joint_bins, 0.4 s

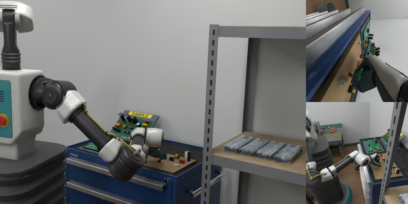R joints -8 50 112 54 -39 -70, 494 -395 28, 69 -32 -64, 40 92 -3, 11, tips 15 29 124, 15 66 126, 6 43 74, -10 40 66, -21 39 60. Torso joints 452. Base. Camera -1122 -925 590, 93 32 -18, 33 -94 3

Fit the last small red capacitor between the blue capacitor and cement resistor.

129 127 127 128 127 126 30 128 128 128 128 128 128 128 128 128 128 128 128 128 128 128 128 128 128 128
